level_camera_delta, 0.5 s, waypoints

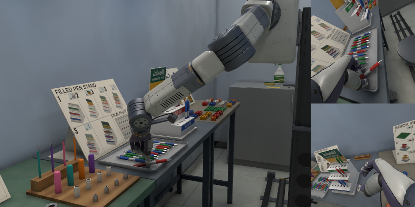R 267 149 1664, -39 57 -73, -85 8 51, 30, tips 15 24 124, 24 69 126, 7 69 125, -10 40 66, -22 39 60. L -30 380 1004, 7 100 1, 8 1 -100, 7, tips 15 -31 125, 15 -63 125, 7 -43 73, -10 -41 65, -22 -39 59. Base. Camera 1221, 0 17 99, 100 1 0

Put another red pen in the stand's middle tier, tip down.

R499501500500500500501t500499501m500500500r500500500l500500500 L495501502503500445493t500494500i501507500m500500500r500500500l500500500 B500499500
